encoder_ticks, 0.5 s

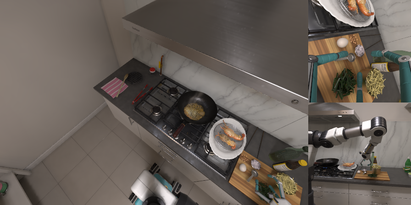R joints 47 113 -84 133 27 -11 117, 461 -457 163, 72 18 -67, 54 -76 37, 68, tips 0 -40 199, 34 20 199, -35 20 200. Torso joints 467. Base. Camera 28 32 1074, 42 34 -84, 63 -78 0
2583,3329,1090,3556,2353,1927,3378,68,0,-40,199,34,20,199,-35,20,200,467,0,0,2048

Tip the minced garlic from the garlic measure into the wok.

2582,3327,1090,3553,2353,1929,3377,68,0,-40,199,35,20,199,-35,20,199,467,0,0,2048
